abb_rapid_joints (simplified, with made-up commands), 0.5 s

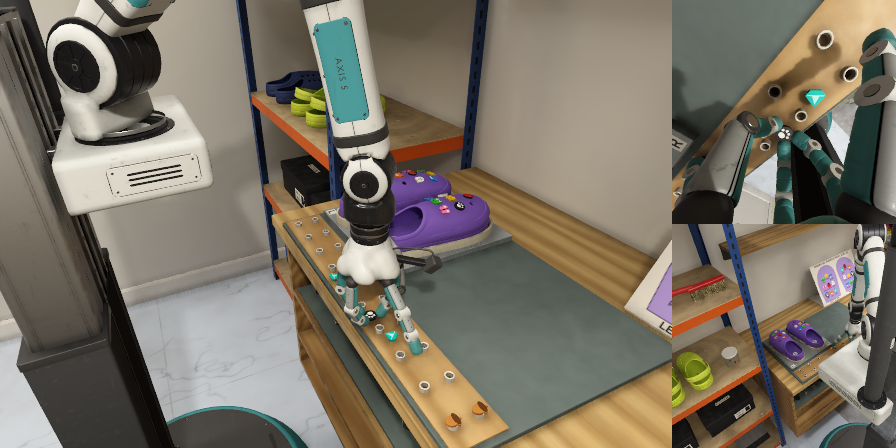R joints 38 43 127 0 11 152, 361 -238 33, 0 0 -100, -98 18 0, 19, tips 0 -17 147, 110 -36 132, 10 14 147, -11 15 146, -109 -35 133. Torso joints 823. Base. Camera 84 -767 541, 34 80 -49, 91 -41 -5
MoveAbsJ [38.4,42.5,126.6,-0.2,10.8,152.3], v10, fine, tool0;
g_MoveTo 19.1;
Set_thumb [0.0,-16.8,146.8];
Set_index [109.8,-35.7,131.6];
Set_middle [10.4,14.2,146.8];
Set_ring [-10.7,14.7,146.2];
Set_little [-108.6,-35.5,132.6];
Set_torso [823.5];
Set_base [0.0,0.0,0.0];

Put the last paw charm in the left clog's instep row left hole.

MoveAbsJ [33.2,30.8,130.4,-0.2,18.8,147.4], v200, fine, tool0;
g_MoveTo 4.0;
Set_thumb [0.0,-13.0,144.8];
Set_index [99.8,-32.2,139.7];
Set_middle [7.9,10.7,144.7];
Set_ring [-8.7,12.1,144.5];
Set_little [-99.7,-32.2,139.6];
Set_base [0.0,0.1,0.0];
